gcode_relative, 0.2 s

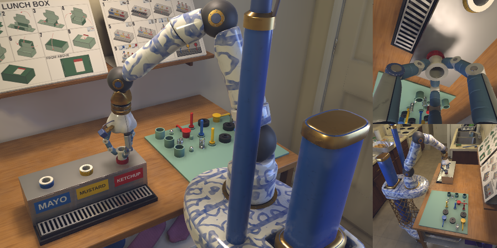R 391 250 151, 7 1 -100, 100 -2 7, 24, tips 0 -18 146, 19 11 146, -18 11 146. Base. Camera -551 630 790, 73 -49 -47, -54 -84 2

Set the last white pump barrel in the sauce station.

G91 G1 X-0.2 Y0.3 Z-5.5 A0.0 B0.0 C0.0 S9.5
